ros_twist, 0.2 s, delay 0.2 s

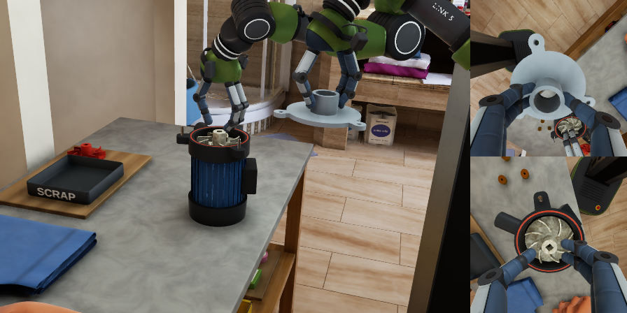R 405 -325 220, 0 0 -100, -42 91 0, 38, tips 0 -28 145, 12 27 146, -12 27 146. L 333 -88 324, 0 0 -100, 99 -16 0, 37, tips 0 27 144, 12 -28 146, -12 -28 147. Base. Camera 961 603 588, -50 -78 -38, -85 53 4

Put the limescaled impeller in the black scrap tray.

right_twist: {linear: {x: 0.000, y: 0.000, z: -0.003}, angular: {x: 0.00, y: 0.00, z: 0.00}}
right_gripper: {position: 0.024}
right_thumb: {thumb_x: 0.000, thumb_y: 0.015, thumb_z: 0.000}
right_index: {index_x: 0.000, index_y: -0.011, index_z: 0.000}
right_middle: {middle_x: 0.000, middle_y: -0.009, middle_z: 0.000}
left_twist: {linear: {x: 0.000, y: 0.000, z: 0.000}, angular: {x: 0.00, y: 0.00, z: 0.00}}
left_gripper: {position: 0.023}
left_thumb: {thumb_x: 0.000, thumb_y: 0.000, thumb_z: 0.000}
left_index: {index_x: 0.000, index_y: 0.000, index_z: 0.000}
left_middle: {middle_x: 0.000, middle_y: 0.000, middle_z: 0.000}
cmd_vel: {linear: {x: 0.000, y: 0.000}, angular: {z: 0.00}}
